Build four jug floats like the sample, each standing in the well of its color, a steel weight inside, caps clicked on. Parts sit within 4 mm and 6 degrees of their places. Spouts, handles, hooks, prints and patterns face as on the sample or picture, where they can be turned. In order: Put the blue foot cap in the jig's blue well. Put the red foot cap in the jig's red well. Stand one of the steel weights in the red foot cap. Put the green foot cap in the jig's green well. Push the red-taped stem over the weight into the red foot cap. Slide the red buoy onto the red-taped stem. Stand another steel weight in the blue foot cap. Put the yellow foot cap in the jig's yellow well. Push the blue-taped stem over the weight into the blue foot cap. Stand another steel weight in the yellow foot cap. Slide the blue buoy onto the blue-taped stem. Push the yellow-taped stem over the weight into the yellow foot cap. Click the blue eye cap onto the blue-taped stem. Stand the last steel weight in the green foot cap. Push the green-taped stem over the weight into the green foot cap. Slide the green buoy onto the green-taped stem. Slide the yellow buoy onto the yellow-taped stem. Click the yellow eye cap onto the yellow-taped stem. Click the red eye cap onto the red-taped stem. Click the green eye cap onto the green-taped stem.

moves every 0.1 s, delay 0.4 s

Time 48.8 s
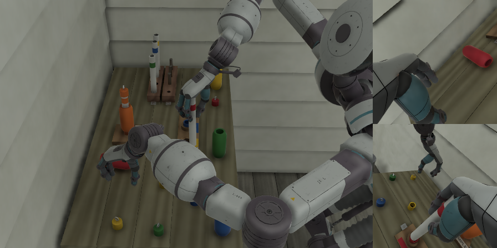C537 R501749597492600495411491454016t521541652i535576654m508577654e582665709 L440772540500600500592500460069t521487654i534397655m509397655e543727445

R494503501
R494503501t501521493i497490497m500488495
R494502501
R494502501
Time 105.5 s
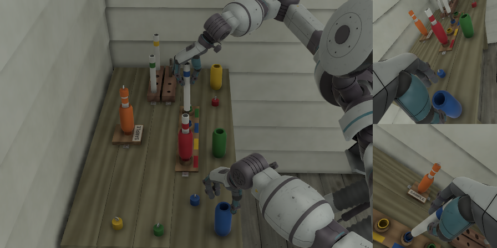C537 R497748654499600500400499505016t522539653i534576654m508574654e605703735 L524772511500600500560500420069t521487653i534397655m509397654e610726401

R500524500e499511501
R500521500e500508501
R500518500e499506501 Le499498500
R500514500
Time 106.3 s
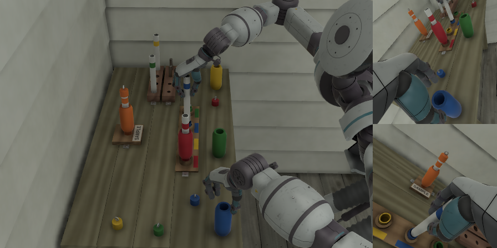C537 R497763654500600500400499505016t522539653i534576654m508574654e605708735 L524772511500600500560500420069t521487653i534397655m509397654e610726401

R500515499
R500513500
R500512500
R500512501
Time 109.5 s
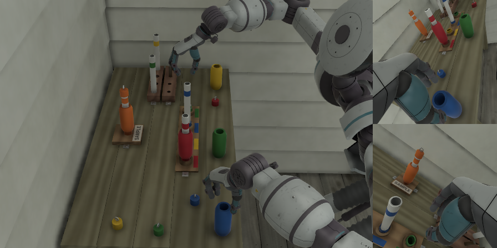C537 R496752680500600502400500505038t521529653i533587655m509587655e618709739 L524772511500600500560500420069t521487653i534397655m509397654e610725401

R497518553
R493518552500500500500
R487518551
R481518550e492503499 Le501500500
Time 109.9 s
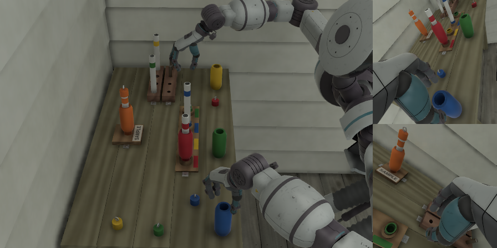C537 R496759703500600502400500505038t521529653i533587655m509587655e628714742 L524772511500600500560500420069t521487653i534397655m509397654e610725401

R477518548
R475518545
R473517541
R477516533
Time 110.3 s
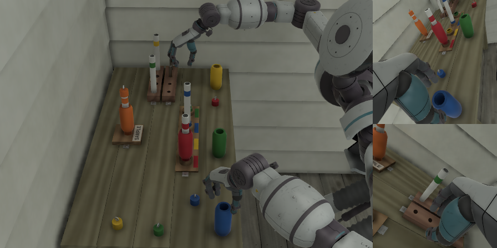C537 R493767724501600501400500505038t521529653i533587655m509587655e632716742 L524772511500600500560500420069t521487653i534397655m509397654e610725401

R481515525
R488512516
R494509509
R498505503
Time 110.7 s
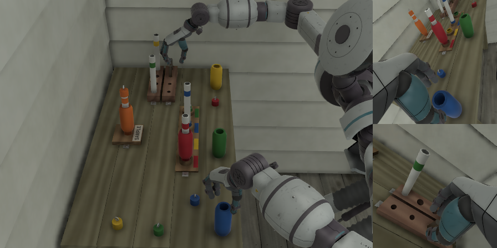C537 R484774743501600501400501505038t521529653i533587655m509587655e624716741 L524772511500600500560500420069t521487653i534397655m509397654e610725401

hold
hold
hold
R500504499499500500500t500502500i500498500m500498500
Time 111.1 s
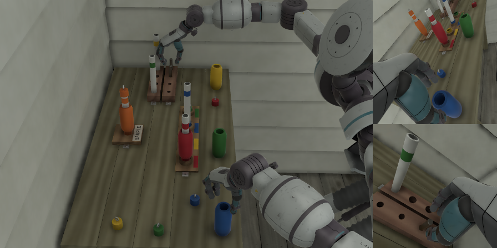C537 R480779749501600501400501505038t521529653i533587655m509587655e618716740 L524772511500600500560500420069t521487653i534397655m509397654e610725401

R500510499t500506500i500494500m500495500
R500518500m500495500
R500523500t500505500i500494500m500494500
R500522500t500504500i500494500m500494500
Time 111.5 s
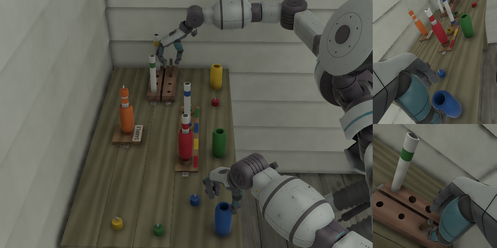C537 R480779749500600502400500505038t521529653i533587655m509587655e618716740 L524772511500600500560500420069t521487653i534397655m509397654e610725401

R500516500t500504500i500494500m500494500
R500509500t500505500i500494500m500494500e500504500
Rt500505500i500494500m500494500e501504500
Rt500505500i500494500m500494500
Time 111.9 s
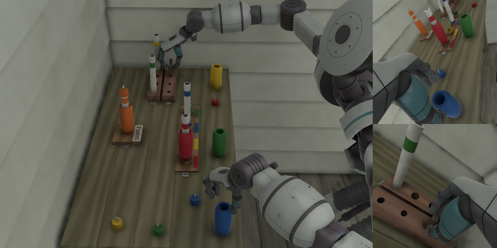C537 R480787749501600501400501505025t522535653i533580655m509580655e618717740 L524772511500600500560500420069t521487653i534397655m509397654e610725401

Rt500505500i500494500m500494500
Rt500502500i500493500m500494500
Rt500503499i500497499m499498499
Rt500508497i499496497m499496497
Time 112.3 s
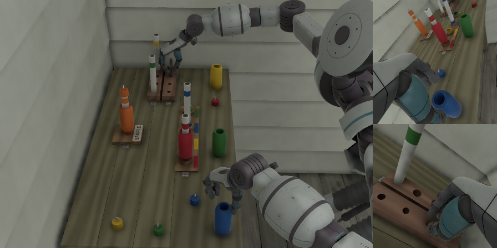C537 R480790749500600501400500505012t522541653i534572655m509573655e617718740 L524772511500600500560500420069t521487653i534397655m509397654e610725401

Rt501514495i498495497m499495496
Rt501514496m500494497
Ri499494498 L500500500
hold
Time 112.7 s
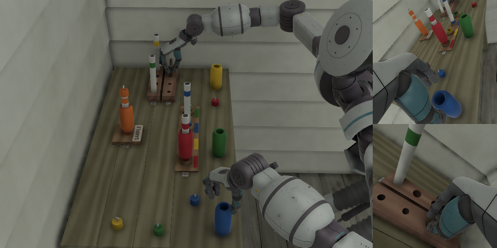C537 R479790749500600501400500505007t522541654i534568655m509570655e617718740 L524772511500600500560500420069t521487653i534397655m509397654e610725401

hold
hold
R500499499
hold
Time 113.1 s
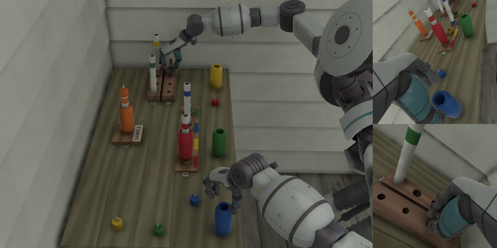C537 R480790749500600501400500505005t522544653i534569655m509570655e617718740 L524772511500600500560500420069t521487653i534397655m509397654e610725401

R500499500
hold
R500499500
R500496500
R500490500
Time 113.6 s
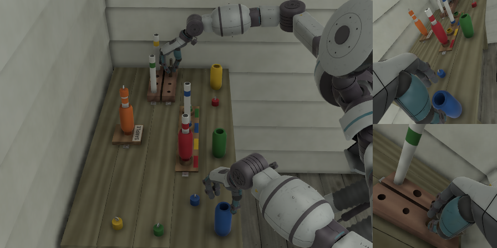C537 R480790749500600501400500505005t522544653i534569655m509570655e617718740 L524772511500600500560500420069t521487653i534397655m509397654e610725401

R500482500
R500474499
R503471496
R506474491
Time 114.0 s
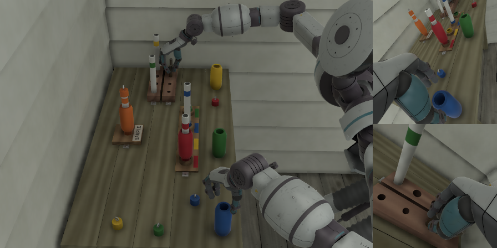C537 R480789749501600501400500505005t522544653i534569655m509570655e617718740 L524772511500600500560500420069t521487653i534397655m509397654e610725401

R512479482
R519482470
R526485461500499500500
R529487455500498500500
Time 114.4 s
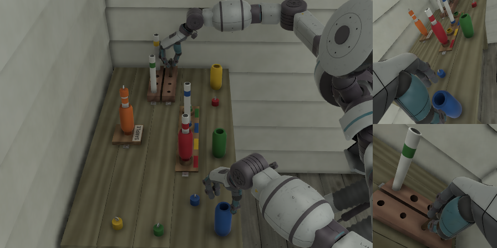C537 R480780748500600501400500505005t522544653i534569655m509570655e619716740 L524772511500600500560500420069t521487653i534397655m509397654e610725401

R526487451
R521488448499498499500
R511488445
R500489445500498499500e485496498 Le500500501
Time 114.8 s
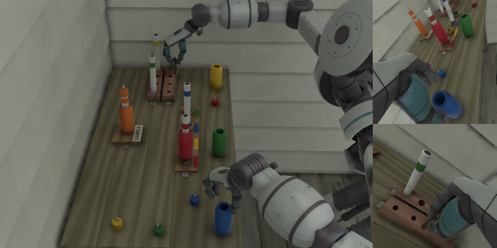C537 R487773737500600501400500505005t522544653i534569655m509570655e627716741 L524772511500600500560500420069t521487653i534397655m509397654e610725401

R489489445500497499500
R480491447
R473490450499498500500
R469491452499498500500
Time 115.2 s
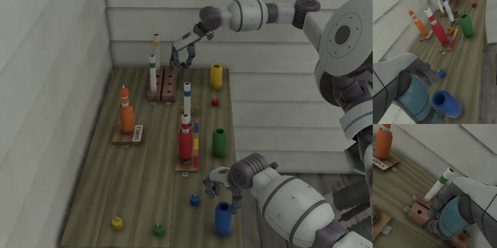C537 R494768716499600501400499502005t522544653i534569655m509570655e632717742 L524772511500600500560500420069t521487653i534397655m509397654e610725401

R467491453499498500500e453486484
R468491453500498500500e453489482
R472491451500497500500
R477490449
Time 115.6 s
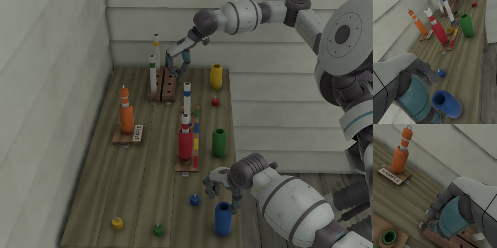C537 R487763694500600501400500499005t522544653i534569655m509570655e619712740 L524772511500600500560500420069t521487653i534397655m509397654e610725401

R487488447500498501500
R499487445500498501500e475489485
R513488447500498501500e483492489
R525489452500498500500e491495494
